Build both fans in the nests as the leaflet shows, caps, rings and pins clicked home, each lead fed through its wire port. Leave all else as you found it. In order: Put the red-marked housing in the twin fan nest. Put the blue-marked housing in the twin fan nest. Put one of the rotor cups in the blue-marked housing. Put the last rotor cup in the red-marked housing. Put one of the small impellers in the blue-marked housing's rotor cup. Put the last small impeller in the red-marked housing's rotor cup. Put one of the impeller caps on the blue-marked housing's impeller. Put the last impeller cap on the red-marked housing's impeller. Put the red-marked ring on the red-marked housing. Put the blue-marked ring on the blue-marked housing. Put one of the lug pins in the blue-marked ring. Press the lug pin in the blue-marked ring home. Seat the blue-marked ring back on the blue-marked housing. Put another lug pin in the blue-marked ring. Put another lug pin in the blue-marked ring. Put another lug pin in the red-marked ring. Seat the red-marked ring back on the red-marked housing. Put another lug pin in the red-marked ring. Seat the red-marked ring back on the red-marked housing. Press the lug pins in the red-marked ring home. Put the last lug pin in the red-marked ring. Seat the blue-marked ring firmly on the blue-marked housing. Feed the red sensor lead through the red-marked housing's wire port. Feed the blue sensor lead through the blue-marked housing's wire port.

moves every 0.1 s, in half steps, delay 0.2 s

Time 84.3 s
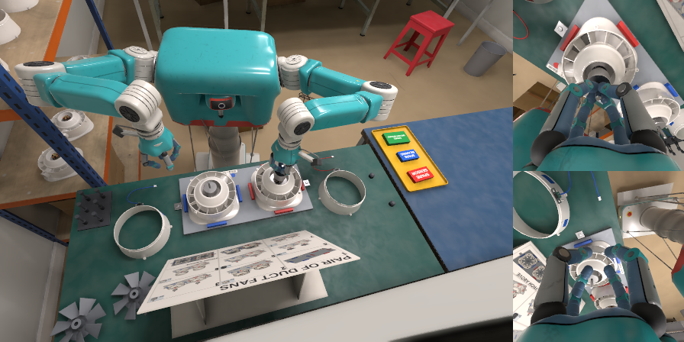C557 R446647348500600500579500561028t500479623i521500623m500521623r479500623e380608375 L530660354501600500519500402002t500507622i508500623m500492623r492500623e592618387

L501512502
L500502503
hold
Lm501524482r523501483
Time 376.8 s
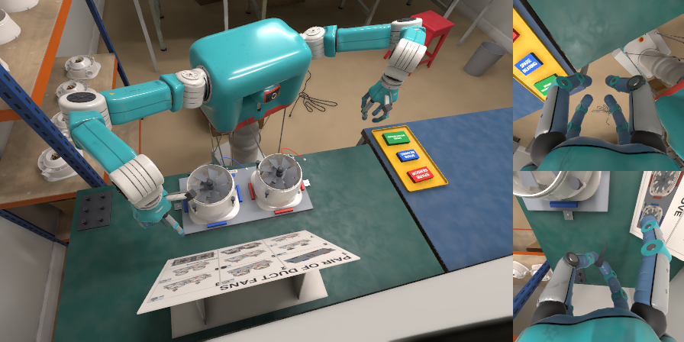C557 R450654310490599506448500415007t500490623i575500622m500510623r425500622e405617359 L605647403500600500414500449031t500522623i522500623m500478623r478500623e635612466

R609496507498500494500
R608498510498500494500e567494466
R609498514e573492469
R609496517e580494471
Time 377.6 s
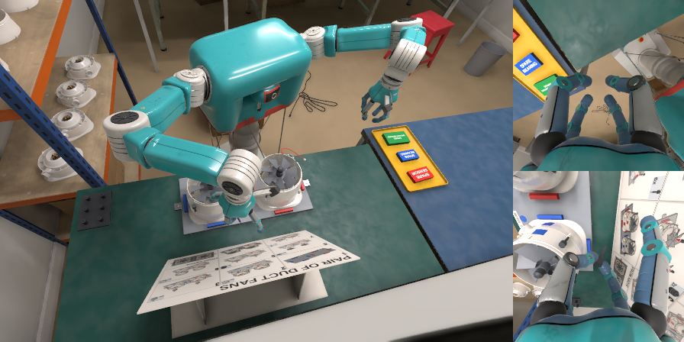C557 R500654313495600503448500415007t500490623i575500622m500510623r425500622e436615343 L605647403500600500414500449031t500522623i522500623m500478623r478500623e635612466

R603500537505500509500
R601502544507500512500e614490513
R599504551510500515500e621480528
R594504558512500518500e628484540
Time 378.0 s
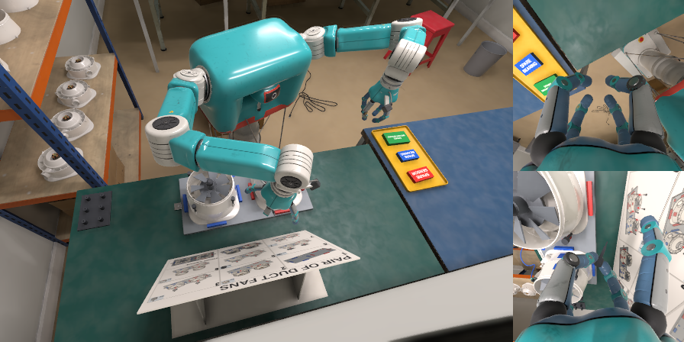C557 R523654321489599507448500415007t500490623i575500622m500510623r425500622e459615341 L605648403500600500414500449031t500522623i522500623m500478623r478500623e635612466

R583506561515500524500e630492554
R567510564516500529500e624504564
R545510559516498526500e599512558
R519510542512498521500e567508544
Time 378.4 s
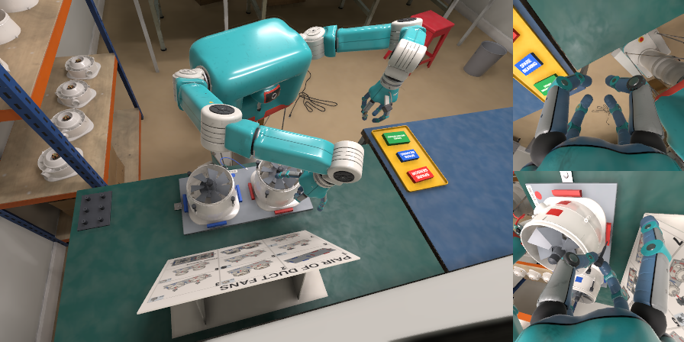C557 R543656333473595517447500415007t500490623i575500622m500510623r425500622e487612350 L605647403500600500414500449031t500522623i522500623m500478623r478500623e635612466

R502506524509500514500e537498529
Re514494514
hold
hold
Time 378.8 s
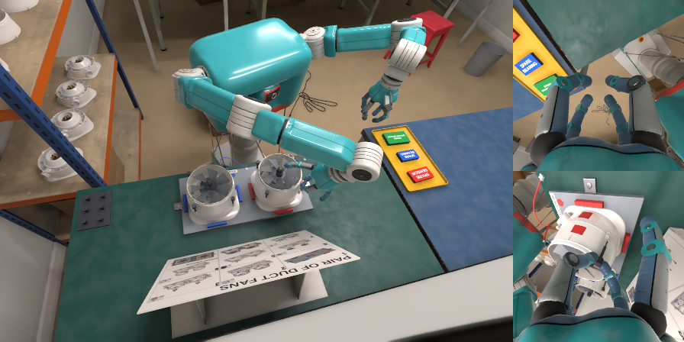C557 R547658341460588524448500415007t500490623i575500622m500510623r425500622e503613360 L605648403500600500414500449031t500522623i522500623m500478623r478500623e635612466

hold
R508498504e516502513
R515496506e529502526
R509498505e517500515
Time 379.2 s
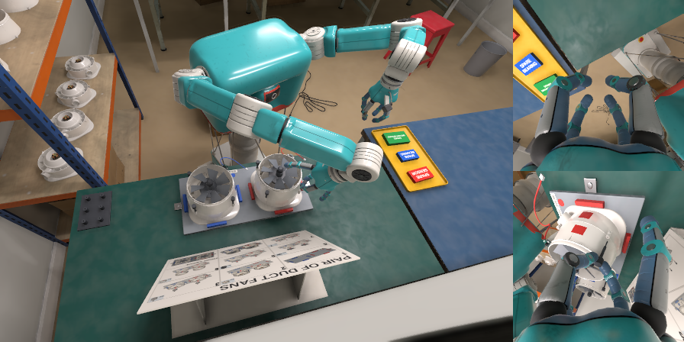C557 R547658341461589525448500415007t500490623i575500622m500510623r425500622e503613361 L605647403500600500414500449031t500522623i522500623m500478623r478500623e635612466

R497502503e497494500
R488506502
R490506503
R491506502
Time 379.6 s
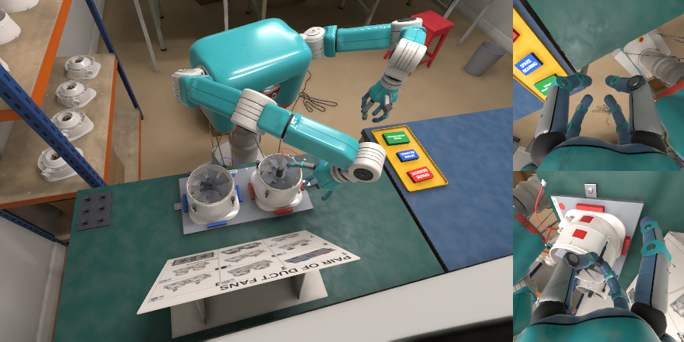C557 R548659342461589524448500415007t500490623i575500622m500510623r425500622e506612364 L605647403500600500414500449031t500522623i522500623m500478623r478500623e635612466

R488508502
R493506501
hold
R501500502
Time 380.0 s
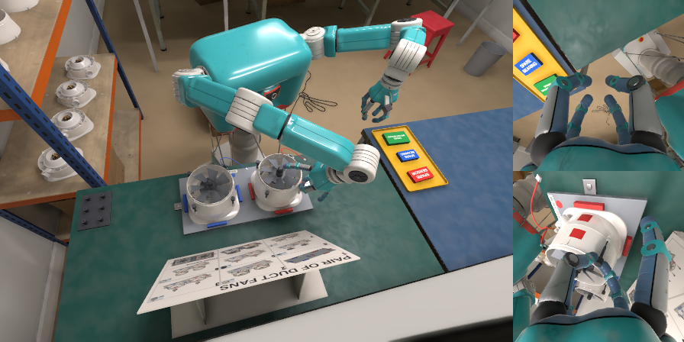C557 R546661342461589524448500415007t500490623i575500622m500510623r425500622e503610362 L605648403500600500414500449031t500522623i522500623m500478623r478500623e635612466

hold
hold
hold
R498504501
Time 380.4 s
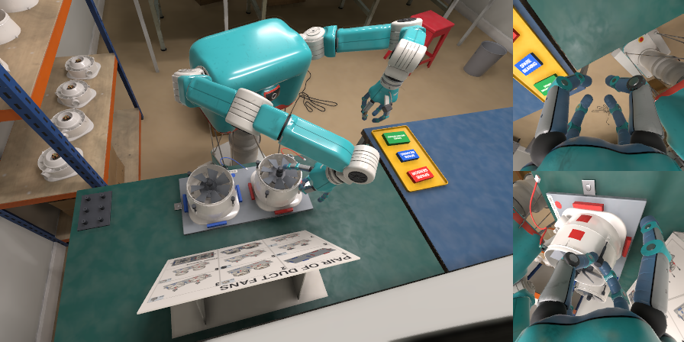C557 R546661342461589524448500415007t500490623i575500622m500510623r425500622e503611362 L605648403500600500414500449031t500522623i522500623m500478623r478500623e635612466

R498508501
R498512501
R500514500
hold
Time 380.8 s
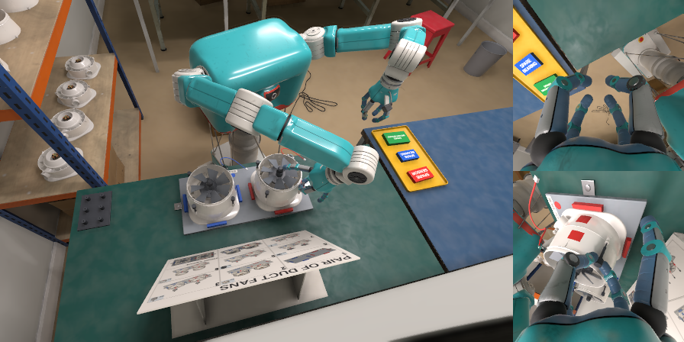C557 R546662342461589524448500415006t500490623i575500622m500510623r425500622e503611361 L605647403500600500414500449031t500522623i522500623m500478623r478500623e635612466

hold
R498504501
hold
hold
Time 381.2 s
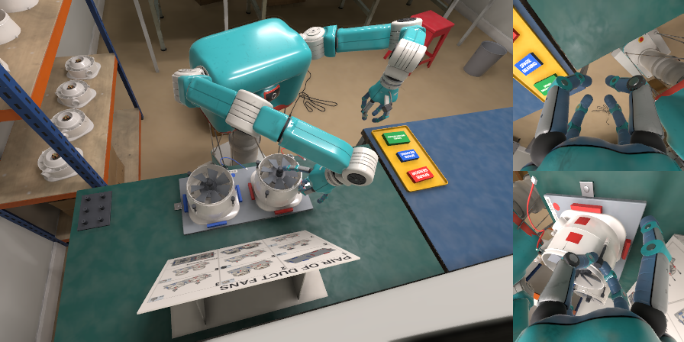C557 R547663342461589524448500415006t500490623i575500622m500510623r425500622e503611361 L605647403500600500414500449031t500522623i522500623m500478623r478500623e635612466

R500502500t500508496m500490495
R500500500t500503499m500496499
R498498501t500499500m500501500
R498496501t500498500m500502500
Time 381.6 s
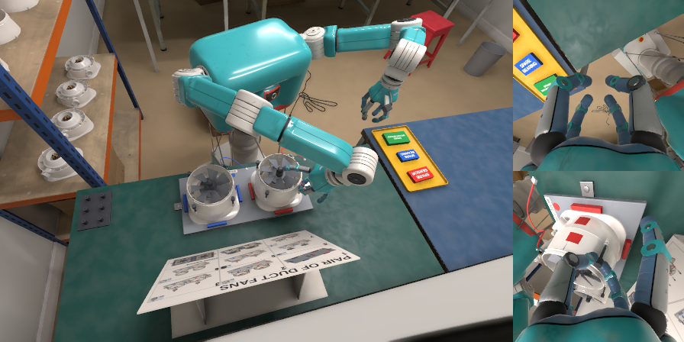C557 R547663342461589524448500415007t500490623i575500622m500510623r425500622e503611361 L605648403500600500414500449031t500522623i522500623m500478623r478500623e635612466

R498482501t500497499m500503499
R500468503t500496500m500504500
R504468507t500495500i510500494m500505500r490500495
R507478512i514500492r486500492
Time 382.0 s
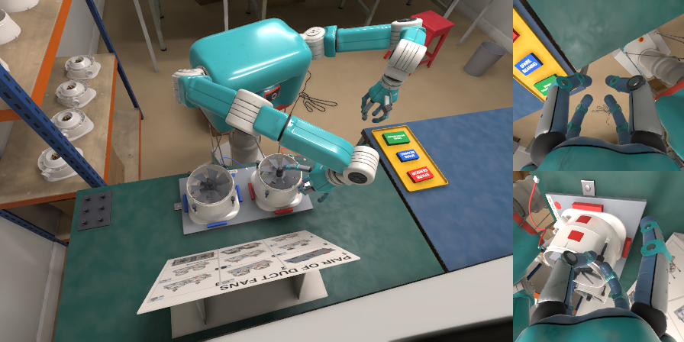C557 R547661342461589524448500415012t500487623i575500622m500513623r425500622e503611361 L605648403500600500414500449031t500522623i522500623m500478623r478500623e635612466

R507490515i514500491r484500490
R507498515i510500493r489500492
R504504512i508500494m500501500r492500494
R502508506r495500496
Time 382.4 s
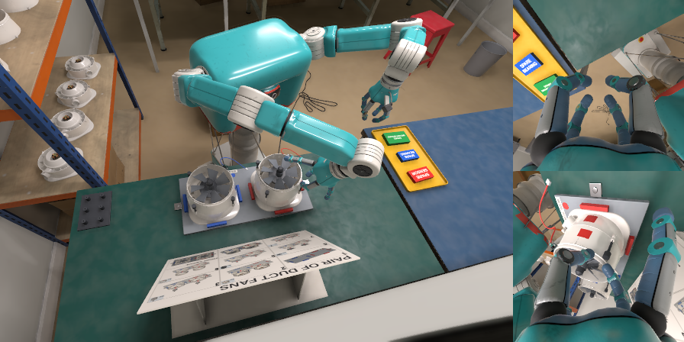C557 R548658344461589524448500415021t500483623i588500615m500517623r411500614e504610363 L605647403500600500414500449031t500522623i522500623m500478623r478500623e635612466

R500512503
R500512503i503500498
R500514503r499500499
R498516501m500503502
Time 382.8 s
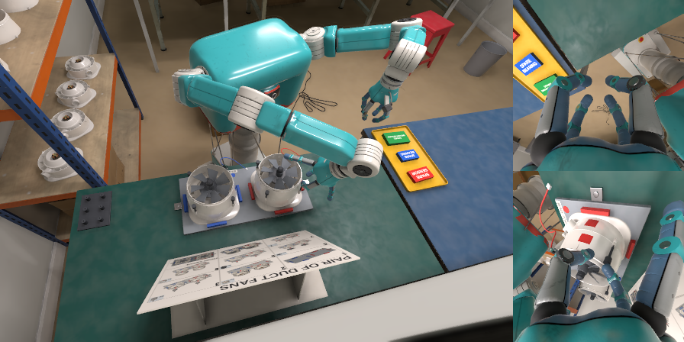C557 R549659345461589524448500415020t500483623i594500610m500516622r405500609e504610363 L605647403500600500414500449031t500522623i522500623m500478623r478500623e635612466

R500518500m500506504
R500518500m500509505
Rm500512507
Rm500514508
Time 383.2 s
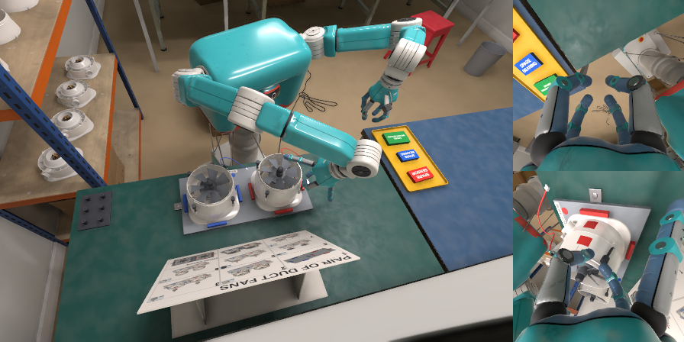C557 R549661345461589524448500415014t500483623i596500609m500510618r404500609e504610363 L605647403500600500414500449031t500522623i522500623m500478623r478500623e635612466

Rm500516508
Rm500518509
Rm500520509
Rm500522510
Rm500524510
R497516500501500502500m500525510
Rm500527510
